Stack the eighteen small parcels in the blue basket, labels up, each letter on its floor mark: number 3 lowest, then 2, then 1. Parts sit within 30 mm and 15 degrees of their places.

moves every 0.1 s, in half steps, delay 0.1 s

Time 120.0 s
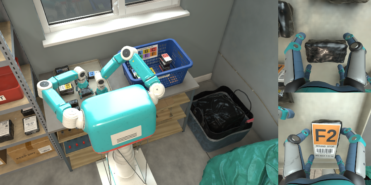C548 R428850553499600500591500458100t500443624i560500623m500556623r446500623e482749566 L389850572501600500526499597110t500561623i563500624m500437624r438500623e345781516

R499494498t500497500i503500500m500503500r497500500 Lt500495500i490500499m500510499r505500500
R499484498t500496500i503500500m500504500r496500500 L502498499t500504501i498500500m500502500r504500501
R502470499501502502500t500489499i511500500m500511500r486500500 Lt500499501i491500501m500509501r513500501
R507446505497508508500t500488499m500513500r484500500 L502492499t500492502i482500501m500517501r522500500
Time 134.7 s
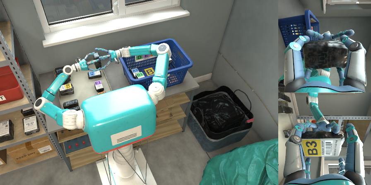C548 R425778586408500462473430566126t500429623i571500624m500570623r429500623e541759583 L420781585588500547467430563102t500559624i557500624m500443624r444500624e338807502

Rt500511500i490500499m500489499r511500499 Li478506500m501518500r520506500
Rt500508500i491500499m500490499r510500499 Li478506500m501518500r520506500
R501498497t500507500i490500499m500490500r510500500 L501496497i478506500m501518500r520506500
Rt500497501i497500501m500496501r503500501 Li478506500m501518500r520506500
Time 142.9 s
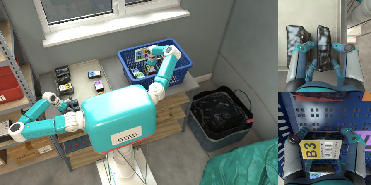C548 R522849634498600500460499408110t500437624i561500624m500560624r441500624e556760579 L371844519541590516585469458053t500533623i533500623m500467623r467500623e321796444

R500466500 L502462499
R502458499t500497499i504500500 L504440500499496503500i481500493m500518494
R502460499 L512418505497488511500t500488496
R501468497 L521406509493478517500
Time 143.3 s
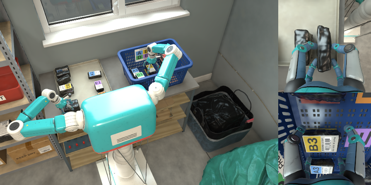C548 R523841634498600501460500408122t500432623i568500624m500568623r432500624e558757577 L372832520537591517588471462051t500532623i532500623m500467623r467500623e320790446

R499480498 L533418516491466525500e493486587
L541438522490456532500
R500498500 L548456527494448537500
L554472530499440541500
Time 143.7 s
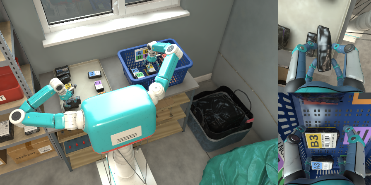C548 R522839634498600500460500408122t500433623i567500624m500568623r432500624e558756577 L380819525509598517599492492052t500532623i532500623m500468623r467500623e321786471

L557486531505436545500
L555500532511436544500
L557510531516440544500e595448647
L558522529522442543500e611418627
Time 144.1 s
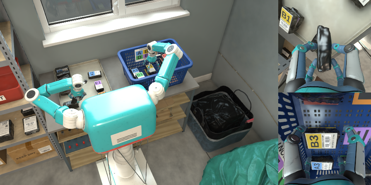C548 R522839634498600500460500408122t500433623i567500624m500568623r432500624e558756577 L391819532468593518590523538052t500533623i532500623m500468623r467500623e338779508

L558532529529442543500e634418615
L556548529534444543500e654446600
L553560529536450542500e658474582
L542558521532464535500e638496557
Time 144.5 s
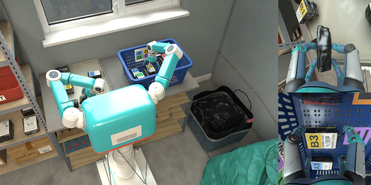C548 R522839634498600500460500408122t500433623i567500624m500568623r432500624e558756577 L402829539432572517555535576051t500532623i532500623m500468623r467500623e369767530

L529544512524478524500e600500531
L513526504514490510500e557500513
L504510500
hold
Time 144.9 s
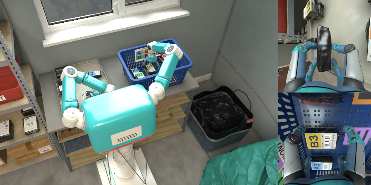C548 R522839634498600500460499408122t500433623i567500624m500568623r432500624e558756577 L405835541423561517543531585051t500532623i532500623m500468623r467500623e384767534

L501498497500500500500
hold
hold
Li482501494r518501494
L501496497
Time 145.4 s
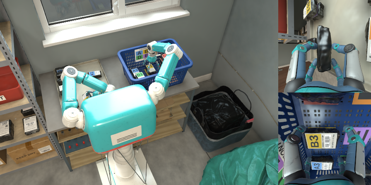C548 R522839634498600500460500408122t500433623i567500624m500568623r432500624e558756577 L405836541423561517543531585051t500532623i532500623m500468623r467500623e384767534

L500496496
Li482501494r518501494
L501498497i482501494r518501494
Li482501494r518501494
Li482501494r518501494
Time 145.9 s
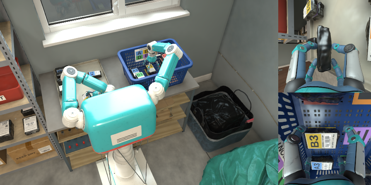C548 R522839634498600500460499408122t500433623i567500624m500568623r432500624e558756577 L405836540423561517543531585051t500532623i532500623m500468623r467500623e383767534

L501500497i482501494r518501494
L498510496i482501494r518501494e512492501
L496524497500498500500i482502494r518502494e519490501
Re496496500 L496532497i482502494r518502494e524492503
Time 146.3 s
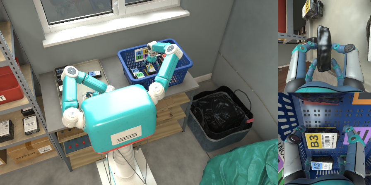C548 R522839634498600500460500408122t500433623i567500624m500568623r432500624e558756577 L405839540423561517543531585051t500532623i532500623m500468623r467500623e386766534

L498534496i482502494r518502494e524494503
L499524498i482502494r518502494e522492502
L499512498i482502494r518502494e516492501
Li482502494r518502494
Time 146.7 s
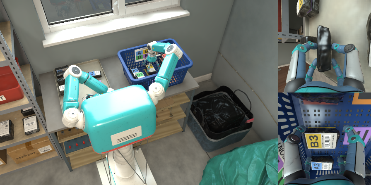C548 R522839634498600500460499408122t500433623i567500624m500568623r432500624e557755577 L404844540423561517542531585051t500532623i532500623m500468623r467500623e390765535

L501500497i482502494r518502494
Li482502494r518502494
Li482502494r518502494
R499494498t500498500i502500500m500501500r499500500 Lt500491497i487501496m500513496r513501496
R492480493500494500500 L502496499t500497499i496500499m500504499r504500499e504494500
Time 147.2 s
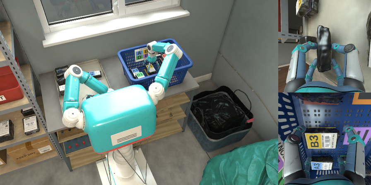C548 R522839634498600500460499408122t500432623i567500624m500568623r432500624e557755577 L404845540423561517542531585052t500533623i532500623m500468623r467500623e391765535

R483462484500486500500 Lt500501500i501500500m500499500r499500500e511486499
R468436474501476502500 L504494498t500502500i502500500m500498500r498500500e517484498
R454416463501464502500 L504496498t500503500i503500500m500497500r497500500e517484498
R442400454500456500500 Lt500504500i505500500m500496500r496500500e512484498
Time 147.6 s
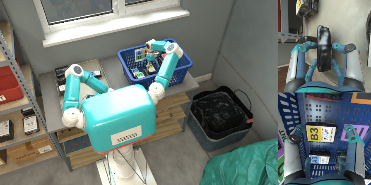C548 R517829630497600500473500404125t500430623i569500624m500569623r431500624e558749574 L405845540423561517542531585056t500535623i535500623m500465623r465500623e394762534

R435396448500450500500 L502496499t500514500i514500500m500486500r486500500
R428400445499446503500 L504494500t500521500i521500500m500479500r476500499e506494499
R426404444499444503500 L508490503t500525500i526500500m500474500r473500500e508490498
R421414440501440502500 L519482506t500523500i525500500m500476500r476500500e512490498
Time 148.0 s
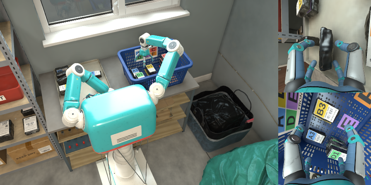C548 R502807619496600500511500401125t500430623i569500624m500569623r431500624e556740570 L405844540423561517542531585088t500551623i550500624m500450623r449500623e396760534

R414428434501436502500 L528472510499500498500t500515501i519500500m500481500r482500500e516484496
R407452429501430502500 L530454518500500496500i510500499r488500499
R400472426502424504500 L517440525500500491500t500504500r493500499e487450484
R396482421502420504500 L481436533499496480500t500503499m500499500r499500500e441440474
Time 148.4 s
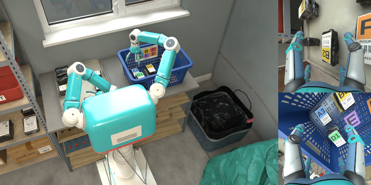C548 R483795604496600499559502419125t500430623i569500624m500569623r431500624e547734570 L411837544424563517543530585126t500571624i572500624m500427623r425500622e396753532

R395488419502420504500 L444438540498494470500t500502499r503500501e392442462
R392494419505420504500 L411448546498494461500e352458446
R394502422505422504500 L394460551497494454500e331488430
R398516422502424504500 L384466554496492453500r501500500
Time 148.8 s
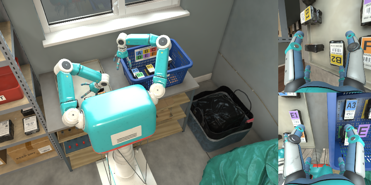C548 R460793587494600499594505468125t500430623i569500624m500569623r431500624e532733572 L397825553442580512546520586126t500573623i572500623m500427623r427500623e367744521

R402534425502426504500 L382468555496490453500
R407550429505428504500 L384472554494490454500
R410562432505430504500e408530505 L385478553494490454500
R410566432505432504500e405536500 L391488550493490456500
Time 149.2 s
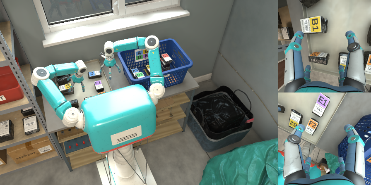C548 R439802571493600498597507523125t500430623i569500624m500569623r431500624e512738574 L372820565473596505544507589126t500573623i572500623m500427623r427500623e343750505

R410568432505432504500e405544495 L403496544493492461500
R411568434505432504500e403548487 L433500532495496473500
R413566433505434504500 L460500519496498484500
R419562436505438504500 L484498508499498494500
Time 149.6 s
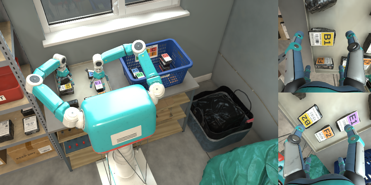C548 R419818556492600497572508569125t500430623i569500624m500569623r431500624e490748572 L355820574498600500540501592126t500573623i572500623m500427623r427500623e339757504

R427554443505444504500
R447538460505460504500
R468522474504476503500 L501496497
R487510489501488502500 L501496497500500500500
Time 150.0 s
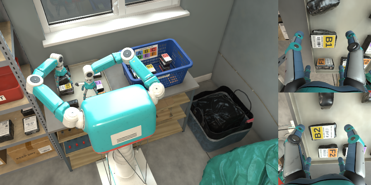C548 R405828546490599496543507590125t500430623i569500624m500569623r431500624e477757566 L353820575500600500539500592126t500573623i572500623m500427623r427500623e339757504

hold
hold
R501496497
R501500497t500497500i503500500m500504500r496500500 L502500499
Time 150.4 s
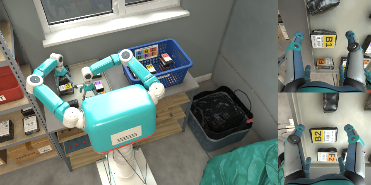C548 R404829545490599496540508591125t500430623i569500624m500569623r431500624e477758566 L353820575500600500539500592126t500573623i572500623m500427623r427500623e339757504

R499514498 L500514500
R499532498500498500500 L497532499
R497554495500496500500i501500500 L496556500
R497570495 L494572501
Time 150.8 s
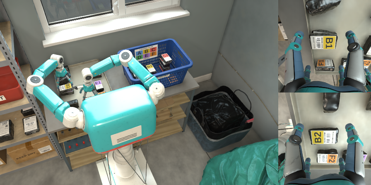C548 R404835544490599496539508592126t500427623i572500623m500573623r427500623e475762566 L353825575500600500539500592126t500573623i572500623m500427623r427500623e339761505

R498568496502498499500 L496570500
R499556498 L500558500
R501538497 L500538500
R502520499 L499520498
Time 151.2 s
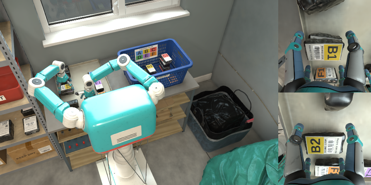C548 R403849544491600496538507592126t500427623i573500623m500573623r427500623e473770566 L352840575500600500540500592126t500573623i572500623m500427623r427500623e338767507

R501508497 L501508497
R501500497
hold
hold
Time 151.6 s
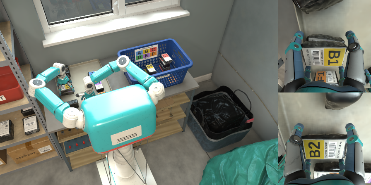C548 R403851544491599496538507592126t500427623i573500623m500573623r427500623e473770566 L352842575500600500540500592126t500573623i572500623m500427623r427500623e338768507

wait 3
L500494500
hold
hold
Rt500501500i499500500m500499500r501500500 Lt500499500i499500500m500501500r501500500
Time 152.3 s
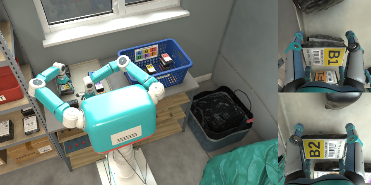C548 R403851544491599496538507592126t500428623i573500623m500573623r427500624e473770566 L352841575500600500539500592126t500573623i572500623m500427623r428500623e338768507

Rt500509500i490500500m500490500r510500500 L501498497t500490500i491500500m500509500r509500500
R502500499t500512500i488500500m500488500r512500500 L501500497t500488500i488500500m500512500r512500500
Rt500511499i490500499m500489499r510500499 Lt500489500i489500500r511500500
Rt500508499i491500499m500490499r509500499 Lt500492499i489500499m500510499r510500499
R499498498t500506500i490500500m500489500r510500500 Lt500494500i489500500m500510500r511500500
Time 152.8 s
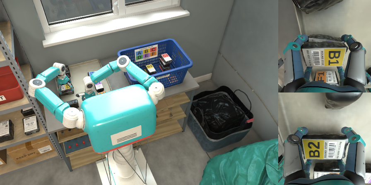C548 R403851544491599496538507592106t500440623i560500623m500560623r440500623e473770566 L352842575500600500540500592106t500559623i559500623m500440624r440500623e338768507

Rt500501501i497500500m500497500r502500500 Lt500495500i501500500m500510500r499500500
Rt500502503i489500502m500490502r510500502 L502496499t500501501i493500501m500506501r507500501
R501496497t500508502i480500501m500481501r519500501 Lt500495502i483500501m500514501r516500501
R502490499t500512502i477500501m500477501r523500501 Lt500489502i475500500m500521501r524500500
R502482499 Lr521500500
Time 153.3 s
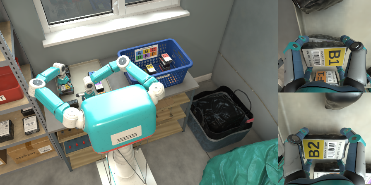C548 R403851544491600496538507592103t500441624i558500623m500557624r442500624e473770566 L352842575500600500539500592102t500559624i557500623m500443623r443500624e338768507

R503462501500502500500m500479500
R510444506500506500500 Lm500520500
R525426518497518499500i478499500r520499500 L501492497r520501500
R543416530496532497500i478499500r520499500e547436521 L502484499i477501500r520501500
